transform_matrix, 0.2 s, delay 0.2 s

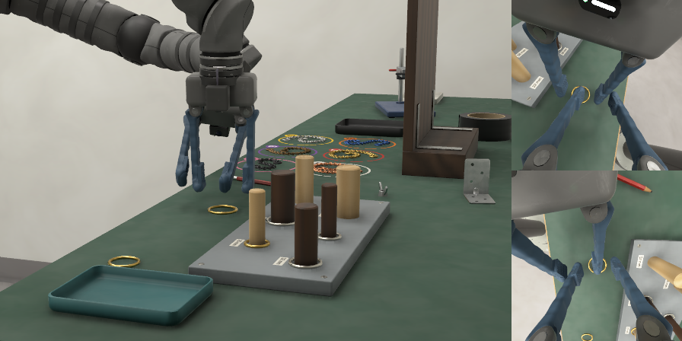R 538 -268 45, 1 5 -100, 99 -17 0, 57. L 508 -252 48, -20 -73 -65, -98 16 12, 50. Camera 533 -1522 332, 4 98 -21, 100 -4 0
right matrix: 0.172 0.985 0.007 0.538 0.984 -0.172 0.049 -0.268 0.050 -0.002 -0.999 0.045; gripper: 0.057
left matrix: -0.016 -0.980 -0.197 0.508 -0.663 0.158 -0.732 -0.252 0.748 0.119 -0.652 0.048; gripper: 0.050

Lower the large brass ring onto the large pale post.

right matrix: 0.172 0.985 0.009 0.538 0.984 -0.173 0.050 -0.268 0.051 0.001 -0.999 0.037
left matrix: -0.026 -0.978 -0.208 0.510 -0.663 0.173 -0.728 -0.250 0.748 0.119 -0.653 0.046
